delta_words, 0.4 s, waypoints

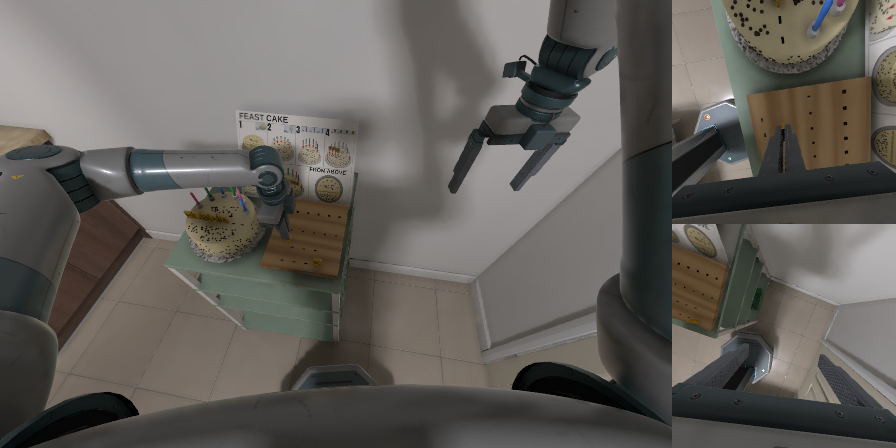R 322 380 381, 0 100 -1, 100 0 6, 128. L -150 614 410, 0 100 0, 16 0 99, 5. Base. Camera 712, 0 81 59, 100 0 0

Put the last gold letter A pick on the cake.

R left 1 tipaway 0 L left 150 up 60 away 42 tipaway 0 close 5 B500500500
